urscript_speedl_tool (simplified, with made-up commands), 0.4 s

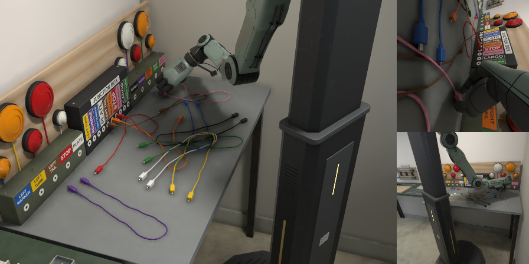R -149 858 1672, -51 77 38, -60 0 -80, 10, tips 19 35 149, 21 77 150, 8 52 89, -13 49 80. Base. Camera 880, -1 54 84, 100 1 0

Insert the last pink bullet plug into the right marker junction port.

speedl(in_tool([0.006, -0.001, 0.008, 0.00, 0.00, 0.00]), a=5)
rq_move(239)
set_thumb([0.000, 0.007, 0.000])
set_index([0.001, -0.009, 0.000])
set_middle([0.000, 0.000, 0.000])
set_ring([0.000, 0.000, 0.000])
set_base([0.000, 0.000, 0.000])
